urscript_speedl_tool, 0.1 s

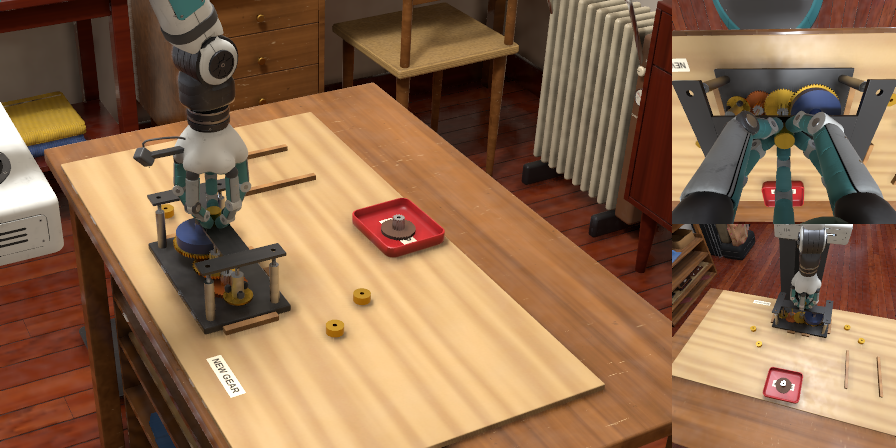R -170 863 1411, 0 100 -1, 47 1 88, 17, tips 0 -16 146, 16 -5 146, 10 14 147, -10 13 146, -15 -5 147. Base. Camera 1748, 1 53 85, 100 -1 0

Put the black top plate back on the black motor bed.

speedl(in_tool([0.002, 0.000, 0.029, 0.00, 0.00, 0.00]), a=5)
rq_move(251)
set_thumb([0.000, 0.000, 0.000])
set_index([0.000, 0.000, 0.000])
set_middle([0.000, 0.000, 0.000])
set_ring([0.000, 0.000, 0.000])
set_little([0.000, 0.000, 0.000])
set_base([0.000, 0.000, 0.00])
